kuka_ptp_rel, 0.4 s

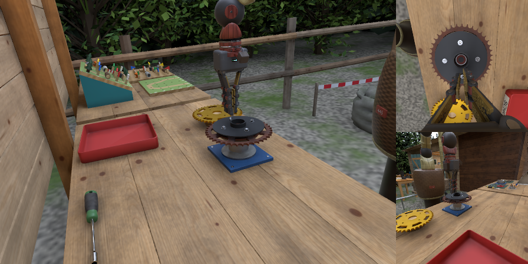R joints -7 35 30 71 1 43 70, 701 81 153, 0 1 -100, 89 45 1, 7. Torso joints 393. Base. Camera 711 877 435, 12 -90 -41, -99 -9 -8

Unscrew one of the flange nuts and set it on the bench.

PTP_REL {A1 -7.31, A2 -2.53, A3 1.15, A4 2.73, A5 -0.30, A6 -1.58, A7 24.63}
GRIP(4.7)
